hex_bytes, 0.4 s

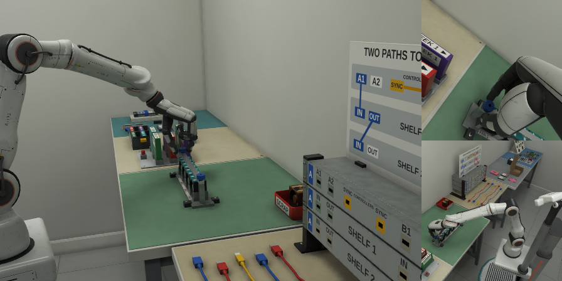R -119 429 1548, 4 100 1, 97 -4 24, 15, tips 20 40 177, 24 90 179, 9 63 99, -14 58 89, -31 58 80. Base. Camera 530, -1 25 97, 100 4 0

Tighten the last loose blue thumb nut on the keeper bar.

800800800800800800FFF7588947F689A7707EF800800800800800800800800800800800800
